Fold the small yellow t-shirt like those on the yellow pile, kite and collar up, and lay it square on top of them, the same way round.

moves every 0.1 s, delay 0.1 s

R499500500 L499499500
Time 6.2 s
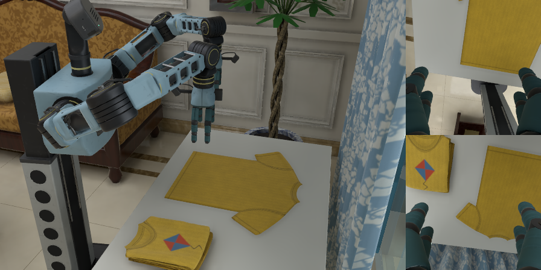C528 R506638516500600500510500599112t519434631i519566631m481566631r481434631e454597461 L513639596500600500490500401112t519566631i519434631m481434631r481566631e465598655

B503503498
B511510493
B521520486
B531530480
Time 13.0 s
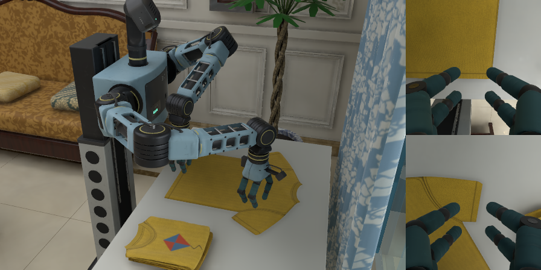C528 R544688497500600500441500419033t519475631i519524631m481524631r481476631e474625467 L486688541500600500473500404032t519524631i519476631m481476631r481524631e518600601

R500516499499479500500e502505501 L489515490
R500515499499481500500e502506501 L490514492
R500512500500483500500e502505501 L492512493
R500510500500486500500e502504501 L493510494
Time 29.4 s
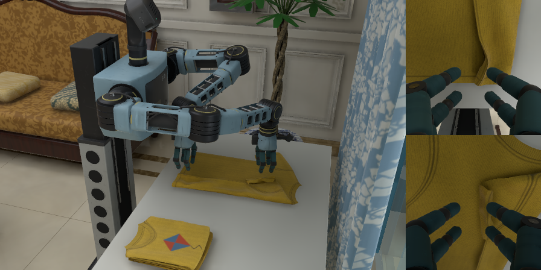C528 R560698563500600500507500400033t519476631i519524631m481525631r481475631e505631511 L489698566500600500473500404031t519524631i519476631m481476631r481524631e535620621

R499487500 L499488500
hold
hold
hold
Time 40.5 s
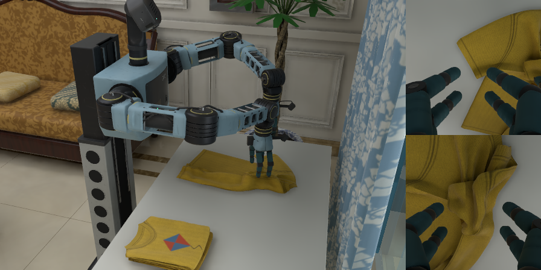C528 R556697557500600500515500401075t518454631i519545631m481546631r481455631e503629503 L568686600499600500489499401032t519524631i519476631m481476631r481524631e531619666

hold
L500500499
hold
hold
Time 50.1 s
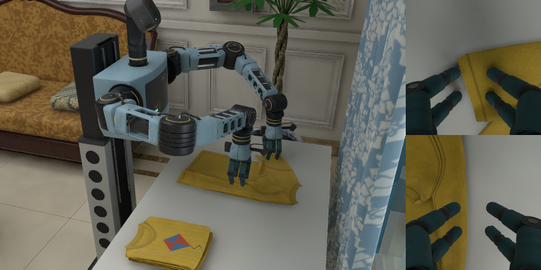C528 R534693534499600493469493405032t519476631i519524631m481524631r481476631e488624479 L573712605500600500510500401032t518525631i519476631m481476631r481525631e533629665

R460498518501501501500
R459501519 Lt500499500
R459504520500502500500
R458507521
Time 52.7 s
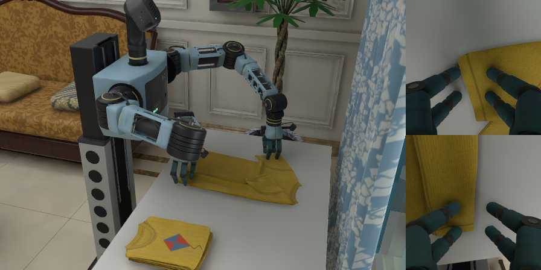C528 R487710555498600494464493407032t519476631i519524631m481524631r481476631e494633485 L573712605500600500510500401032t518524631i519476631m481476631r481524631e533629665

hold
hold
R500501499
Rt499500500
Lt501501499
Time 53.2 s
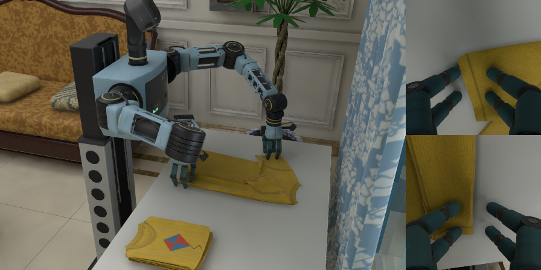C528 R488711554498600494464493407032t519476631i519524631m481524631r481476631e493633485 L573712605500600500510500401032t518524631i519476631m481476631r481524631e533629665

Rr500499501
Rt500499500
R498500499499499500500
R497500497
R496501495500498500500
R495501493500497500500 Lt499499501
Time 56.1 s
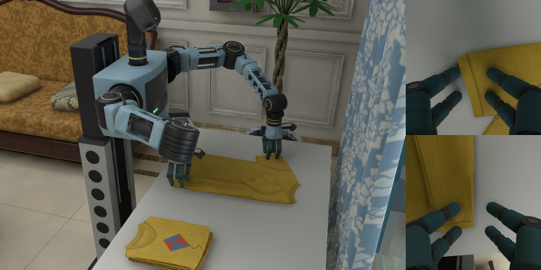C528 R484706549498600493472493404032t518476631i519524631m481524631r481476631e490630480 L573712605500600500510500401032t518524630i519476631m481476631r481524631e533629664

R510484525
R511484529501500499500 Lt500500501
R512484531502500499500e516493525
R512486532 Le501501498
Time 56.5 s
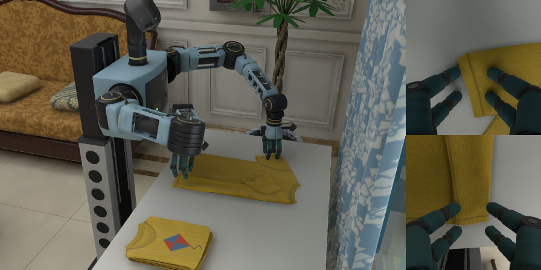C528 R487701557498600494472494404032t518476631i519524631m481524631r481476631e495628487 L573712605500600500510500401032t519525631i519476631m481476631r481524631e533629664

R512488533502500500500
R512490534502500500500
R512493535
R513495535502500499500
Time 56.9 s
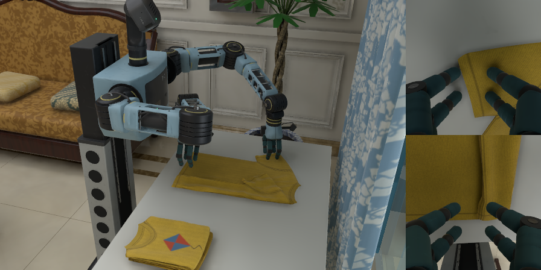C528 R492697570498600496472495404032t518476631i519524631m481524631r481476631e502626499 L573712605500600500510500400032t519525631i519476631m481476631r481525631e533629665

R513498536
R513500537502500499500 Lt499500500
R512502538502500499500
R513504539
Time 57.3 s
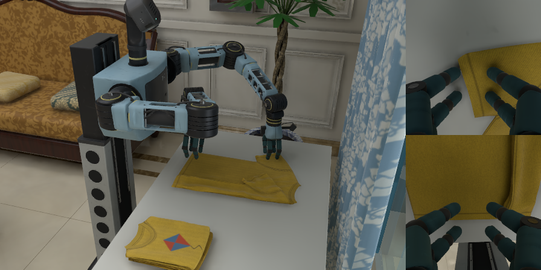C528 R497696582499600497472497404032t518476631i519524631m481524631r481476631e505627511 L573712605500600500510500400032t519525631i519476631m481476631r481525631e533629665

R513506539502500499500
R512508538502500499500
R511509534
R509508529502500499500 L499501500t500499500
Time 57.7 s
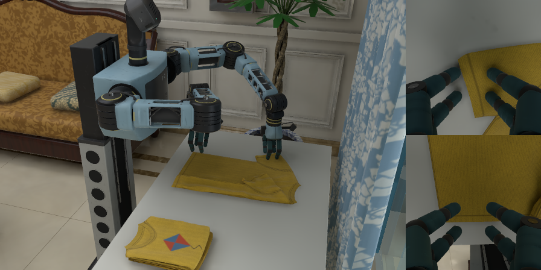C528 R501698594499600498472498404032t518476631i519524631m481524631r481476631e506629521 L573712605500600500510500401032t518525631i519476631m481476631r481525631e533629665

R507507522
R504505515502500499500 Lt501499500
R502503507 Lr500500501
hold
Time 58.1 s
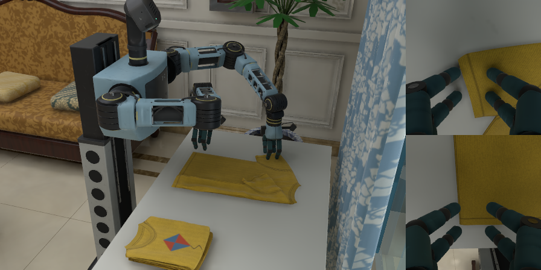C528 R504701603499600499472499404032t518476631i519524631m481524631r481476631e506632529 L573712605500600500510500400032t518524631i519476631m481476631r481525631e533629664

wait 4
R500500499 Lr500499500
hold
hold
Lt500501500
hold
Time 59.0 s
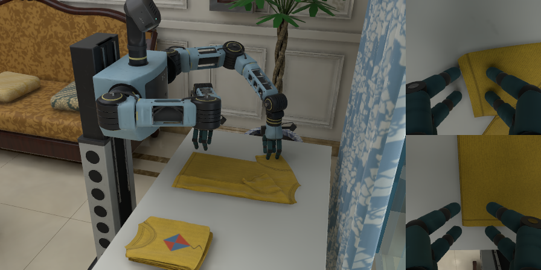C528 R504701604500600500472500404032t518476631i519524631m481524631r481476631e506632529 L573712605500600499510500401032t519524631i519476631m481476631r481524631e533629664

Lr500500499
hold
R499501500
R498503500
R497506501
R496509501 Lt499500500
R495512501 Lr500500501
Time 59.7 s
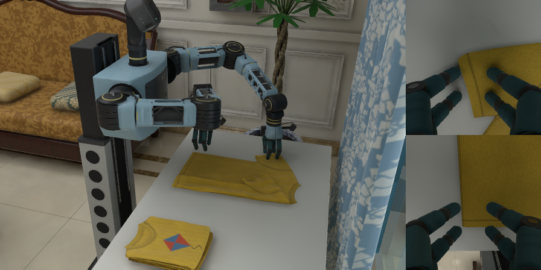C528 R503703604500600500472500404032t518476631i519524631m481524631r481476631e506633529 L573712605500600500510500400032t519524631i519476631m481476631r481524630e533629664

R494513502
R494514502
R495514502 L499501500
R495514502
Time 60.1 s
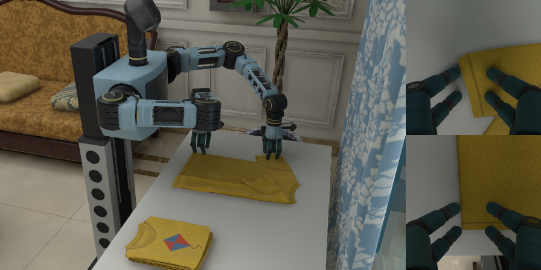C528 R502707605500600500472500404032t518476631i519524631m481524631r481476631e506635531 L573712605500600500510500401032t518524631i519476631m481476631r481524631e533629664

R495513502 Lt501500501r500501501
R494512502
R496510501
R497507501 L499502500
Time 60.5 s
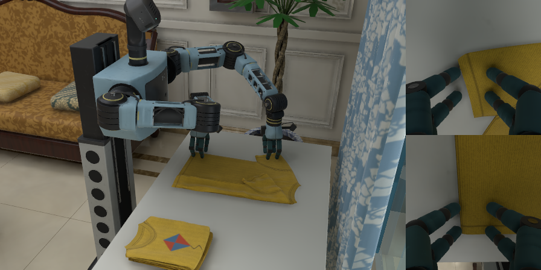C528 R500711606500600500472500404032t518476631i519524631m481524631r481476631e506636532 L573712605500600499510499401032t518524631i519476631m481476631r481524631e533629664

hold
Lr500501500
Lt500501500
hold
Lr500502500
R499502499t500504500i500496500m500496500r500505500 Lt500495500i500504500m500504500r500496500
Rt500505500i500495500r500506500 L499502499m500505500
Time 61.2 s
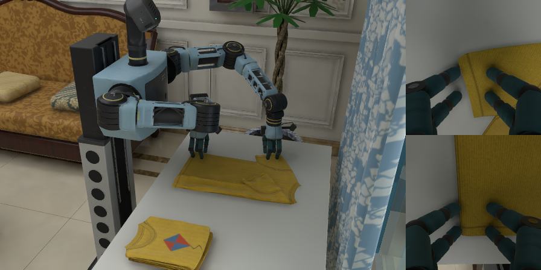C528 R500712606500600499473499404032t518476631i519524631m481524631r481476631e506637533 L573712605500600499510499401032t519524631i519476631m481476631r481524631e533629664

R498502497m500495500 L499502498t500495500i500505500r500495500
Rt500505500i500496500m500496500r500506500 L499502498t500495500i500505500m500505500r500495500
R499502497t500505500i500496500m500496500r500506500 L499502497t500495500i500504500m500505500r500496500
R499502497t500505500i500496500m500496500r500506500 L499502497t500495500i500504500r500496500
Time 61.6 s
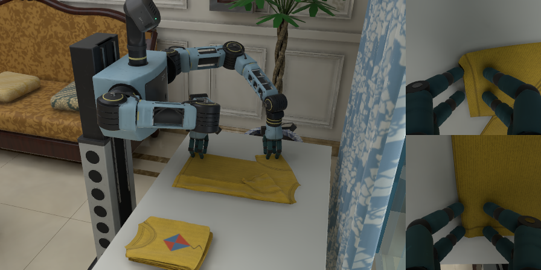C528 R500712605500600500473499404022t518482631i519520631m481520631r481482631e506637532 L573712604500600499510499400021t519518631i519481631m481482631r481519631e533629664

R498502496t500505500i500496500r500506499 L500502497t500495500i500504500m500505500r500496500
R498502496t500505500i500496501m500496501r500506500 L500502497t500495500i500504500m500505500r500496500
R498502496t500505500i500496501r500505500 L500502497t500496500i500505500
R498502496t500505500i500497501m500502501r500505500 L499502497t500496500i500505500m500505500r500497500
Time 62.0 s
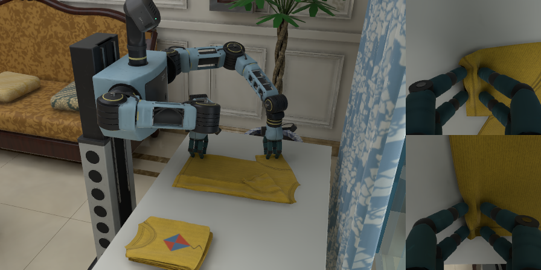C528 R500712604500600500472500404013t518487631i519516630m481516630r481488631e506637531 L573712603500600499510499401012t518513631i519485631m481486631r481515630e534629663

Rt500505500i500496500r500505500 L499502498t500496500i500505500m500505500r500497501
R499502497t500505500i500496500r500505500 Lt500496500i500505500r500497501
R499502498t500505500i500496501r500505500 Lt500496501i500505500m500505500r500502501
Rt500505500r500506500 L499502500t500496501i500505500m500505500
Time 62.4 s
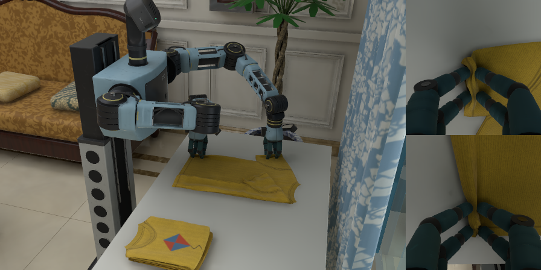C528 R499712603500600500472500404003t518493631i519512631m481515630r481493631e506637530 L573712602500600500510500401003t518508631i519489631m481491631r481511631e534629662

Rt500506500i500496501r500506500 Lt500496500i500506499m500505500
Rt500506497i500492497m500493498r500508496 Lt500501500i500507499m500505500
Rt500518489i500474486m500474488r500524484 Lt500501499i500503499m500506500r500502500
Rt500528480i500461471m500460475r500536469 Lt500488495i500519491m500515492r500484494
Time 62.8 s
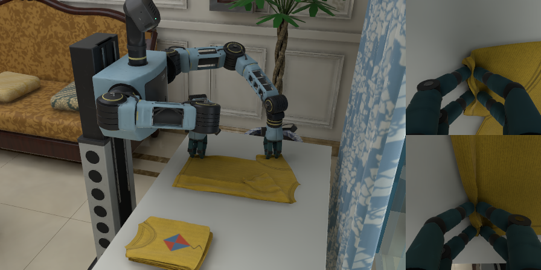C528 R499712603500600500472500404000t518495632i519511632m481516631r481498631e506637530 L573712602500600500510500401001t518507632i519490633m481496632r481513631e534629662

Rt500531478i500457466m500457470r500539464 Lt500477487i500533478m500529478r500468481
Lt500469479i500543464m500538464r500457468
Ri500458467 Lt500469479
Lr500459469
hold
Lr500460469
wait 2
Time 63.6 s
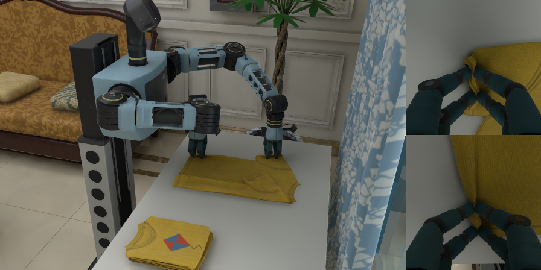C528 R499712603500600500472500404000t518496631i519509631m481514630r481499631e506637530 L573712602500600500510500401000t518507631i519492632m481497631r481511630e534629662

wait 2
Li500542464
hold
L499501500
R499499499i500458466 L499495500500502500500
R499495498 L499487499500504500500
R499493498 L499480497500506500500
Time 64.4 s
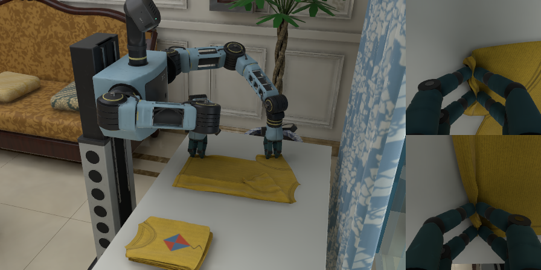C528 R499712603500600500472500404000t518496631i519509631m481514631r481499631e506637530 L573712602500600500509500400000t518507631i519491632m481497631r481511630e534629662

R498492497 L497478494500507500500
R498493497 L496478492500507500500
R498493496 L496479490500507500500
R498493496 L496481487500507500500
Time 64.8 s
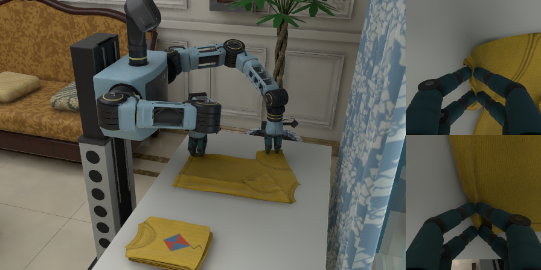C528 R499710602500600500472500404000t518497631i519509631m481514631r481499631e506635529 L572704601501600500501500400000t519507631i519491632m481497631r481511630e534627663

R498494495 L495482486500507500500
R497494494 L494483484500507500500
R497495493 L493483482500508500500
R497495493 L493485480500508500500
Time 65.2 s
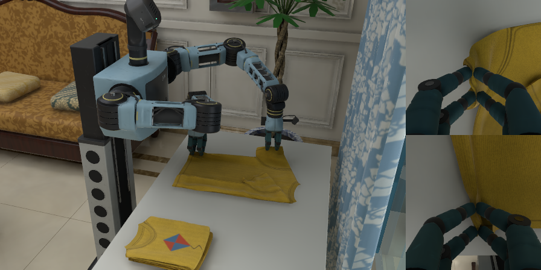C528 R499707600500600500472500404000t518497631i519509631m481514631r481499631e506634527 L571698595500600500492500400000t519507631i519491632m481497631r481511630e534624660

R497495493 L493486479500507500500
R497496492 L492487478500507500500
R497496492 L492489477500507500500
R497497491 L491491476500507500500
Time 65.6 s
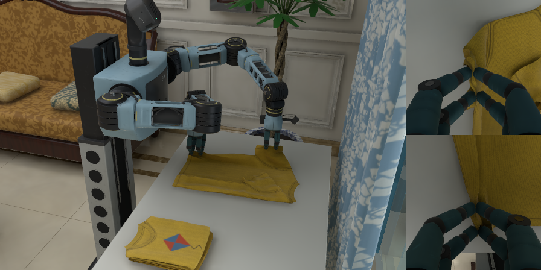C528 R498706598500600500472500404000t518497631i519509631m481514631r481499631e507633524 L569693588500600500483500401000t519507631i519491632m481497631r481511630e536622655

R496497491 L491492475500507500500
R496498491 L491493475500507500500
R496498491 L491495474500507500500
R496498491 L491497474500507500500e502497478
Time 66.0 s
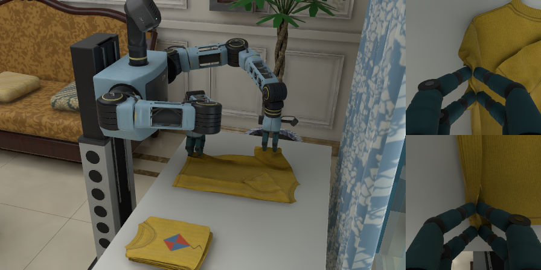C528 R497705595500600500472500404000t518497631i519509631m481514631r481499631e506632521 L566691579500600500475500403000t519507631i519491632m481497631r481511630e537622648

R497499491 L491499474500508500500
R496500491 L492500474500508500500
R496501491 L491502474500507500500
R496501491 L491504475500507500500
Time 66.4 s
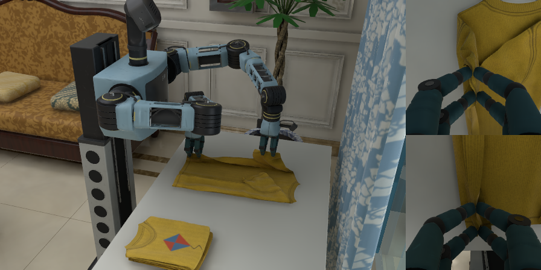C528 R496705592500600500472500404000t518497631i519509631m481514631r481499631e506632519 L564691570500600500466500406000t519507631i519491632m481497631r481511630e537621640

R497501491 L491505476499507499500
R497502492 L492506477499507499500
R497502492 L492508477499507500500
R497503493 L492510479500507500500
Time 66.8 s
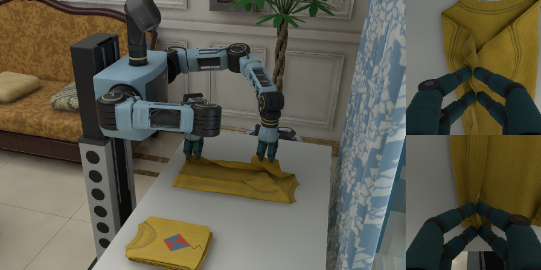C528 R496706590500600500472500404000t518497631i519509631m481514631r481499631e506632517 L562693563500600500460500408000t519507631i519491632m481497631r481511630e537622635

R497503493 L493511480500507500500
R497503494 L494511482500507499500
R497503495 L494513484500508499500
R498504495 L495514486500508500500
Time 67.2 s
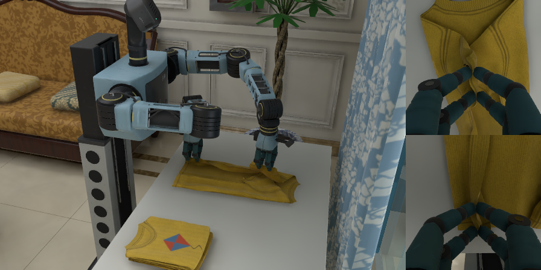C528 R495707587500600500472500404000t518497631i519509631m481514631r481499631e506632515 L560697556500600500452500412000t519507631i519491632m481497631r481511630e537625628

R498505496 L495515488499507500500
R498505496 L496516490499507500500
R498505497 L497516492499507499500
R498505498 L497516495500507499500
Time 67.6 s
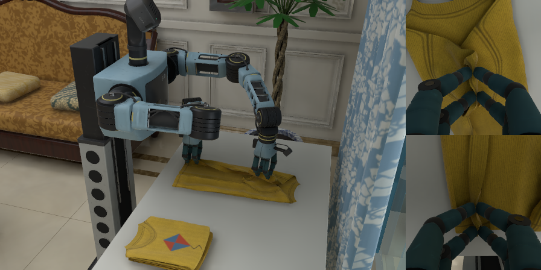C528 R495708586500600500472500404000t518497631i519509631m481514631r481499631e506632514 L559702552500600500445500417000t519507631i519491632m481497631r481511630e536628624

R499504499 L498516497500507500500
R499503499 L498512498500505500500
hold
R499501500
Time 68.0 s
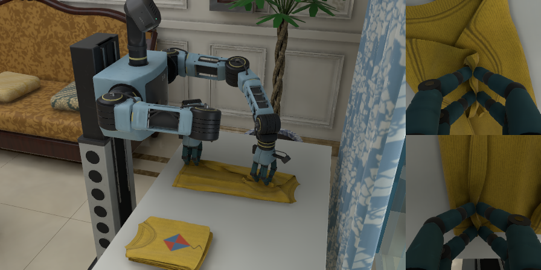C528 R494710585500600500472500404000t518497631i519509631m481514631r481499631e505633513 L558708551500600500439500421000t519507631i519491632m481497631r481511630e536632621

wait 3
Ri500459467m500459470 Lt499470479i500542465m500537466
Rt500521486i500467477m500466479r500530476 Lt499477485i500534475m500529476r500468478
Rt500501496i500488493m500486493r500506493 Lt499496495i500512491m500506493r500488493
Rt500485500i500508500m500504500r500484500 Lt499511500i500491499m500485500r500506500
Rt500482500i500512500m500507500r500480500 Lt499514501i500487500m500482501r500511501
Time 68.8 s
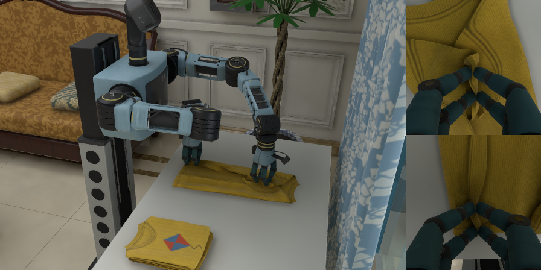C528 R494710585500600500472500404000t518494630i519509630m481513630r481497630e505633513 L558708551500600500439500421000t519508630i519491631m481495630r481511630e536632621

Rt500482502i500515501m500510502r500479501 Lt500516502i500485501m500481501r500513502
Rt500492501i500509501m500507501r500488501 Lt500508501i500491501m500489501r500509502
Rt500499501m500503501r500496501 Lt500502500i500497500m500497500r500503500
Rt500501500i500499500m500499500r500501500
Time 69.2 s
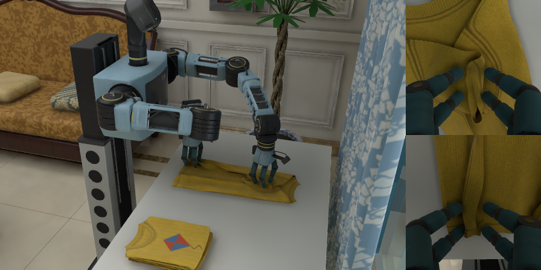C528 R494710585500600500472500404027t518478631i519521631m481521631r481478631e505633513 L558708551500600500439500421027t518522631i519479631m481478631r481521631e536632621

R499500499t500504499i500493498m500493498r500507498 L499500499r500499500
Rt500508497i500487496m500487496r500513496 Lt500499500
R499500498t500507498i500489497m500489497r500511497 L498500498
Rt500503499i500495499m500495499r500505499
R498500499t500500501i500500501m500500501r500500501 L498500499
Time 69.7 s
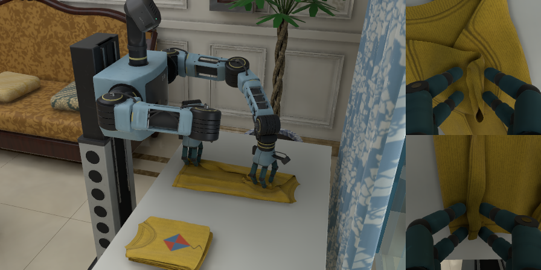C528 R494710585500600500472500404010t518485629i519511628m481511628r481488628e505633513 L558708551500600500439500421026t518521631i519479631m481479631r481521631e535632621

R498500499 L498500499
Rt500499501i500502501m500503501r500497501 L498500499
R499499499i500502501m500502501r500498501 L498500499
hold
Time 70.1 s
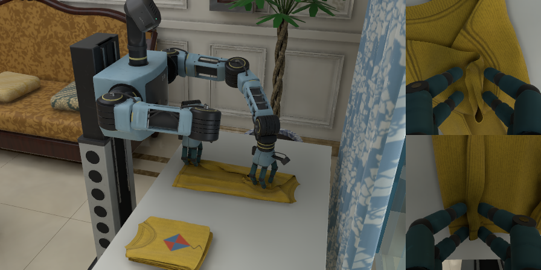C528 R494710585500600500472500404012t518484630i519512629m481512629r481486629e505633513 L558708550500600500439500421026t518521631i519479631m481479631r481521631e535632620

hold
R499500500i500501501m500501501r500499501
Ri500501501
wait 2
R499500499499500500500 L499499499499500500500t500503500i500497500m500497500r500504500
R499499497498500500500t500498501i500502500m500502500r500498500 L499499497498500500500
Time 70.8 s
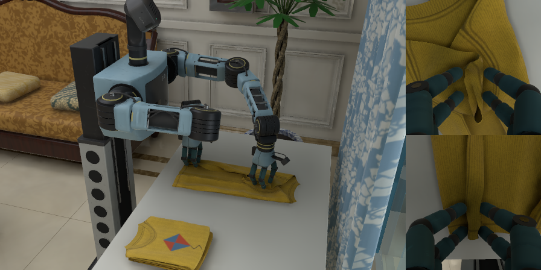C528 R494710584500600500472500404015t518484630i519514631m481514631r481485631e505633512 L558708550500600500439500421026t518521631i519479631m481479631r481521631e535632620

R498499495496500501500t500495501i500506500m500507500r500494500 L500499495496500501500t500503500
R497498494495500502500t500493500i500509500m500510500r500492500 L500498493494500501500
R497498493493500502500t500494500i500508500r500493500 L500498492493500502500
R497498493493500502500 L500498492493500502500
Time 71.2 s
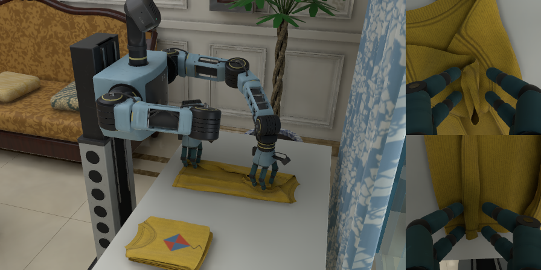C528 R493710582498600495472494404028t518478631i519521631m481522631r481478631e506632513 L558708548499600494439494421032t518524631i519476631m481476631r481524631e536633621

R497498492492500502500i500503500 L500498492493500502500
R496499492492500502500 L500498491492500502500
R496499491492500502500 L500498491492500502500
R496498492493500502500 L500498491492500502500
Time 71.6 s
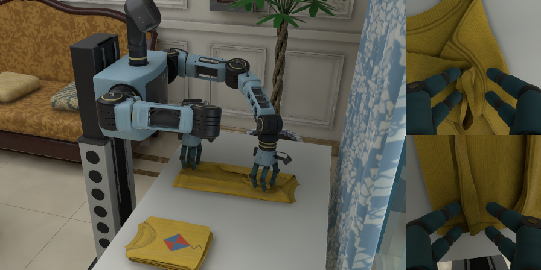C528 R493709579496599485473485405032t518476631i519524631m481524631r481476631e506632516 L558707544496599485439486422032t518524631i519476631m481476631r481525631e536634623

R497498491493500502500 L500498491493500502500
R497498492493500502500 L500498491493500502500
R497499491494500502500 L500499491494500502500
R496499492495500501500 L500499491495500501500
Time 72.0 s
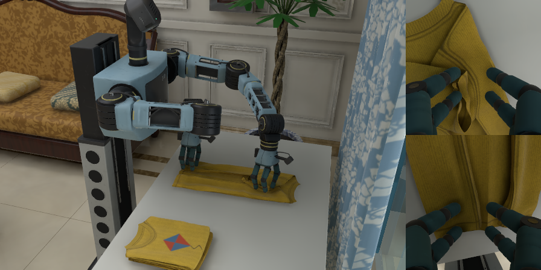C528 R492709576494597478473477406032t518476631i519524631m481524631r481476631e506631517 L558707541493597478439478424032t518524631i519476631m481476631r481525631e536636623

R496499491497500501500 L500499491
R496499491 L500499491
R497500491 L500499491
R497500491 L500499491
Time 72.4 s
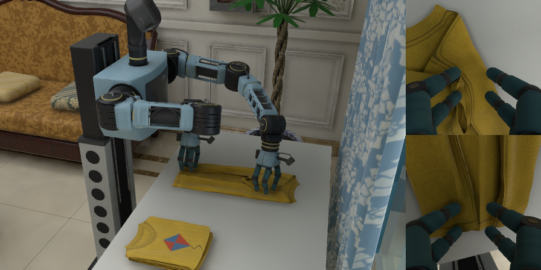C528 R491708573493597475473474407032t518476631i519524631m481524631r481476631e506631516 L559707538493597475439476424032t518524631i519476631m481476631r481525631e535637621

R497500493 L499500493
R498499495 L499499494
R498495497501500499500 L499494496501500500500
R498489498502500499500 L499488498503500499500
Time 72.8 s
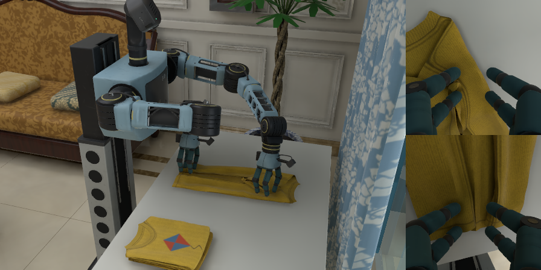C528 R490708571493597475473474407032t518476631i519524631m481524631r481476631e506630514 L559707536493597475439476424032t518524631i519476631m481476631r481525631e535637619

R498483498504500499500 L499482498504500498500
R498478497505500498500 L499478497505500498500
R498476497506500498500 L499476497506500498500
R498476497506500498500 L499476497507500498500
